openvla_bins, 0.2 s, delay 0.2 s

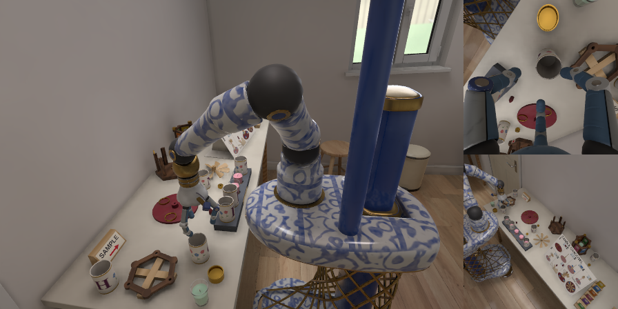R -105 211 791, 10 89 45, -99 13 -3, 73, tips 0 -44 147, 38 22 147, -39 23 146. Base. Camera 1491, -8 -89 -46

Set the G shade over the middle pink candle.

128 135 129 128 128 128 132 128 128 128 128 128 128 128 128 128 128 128 128
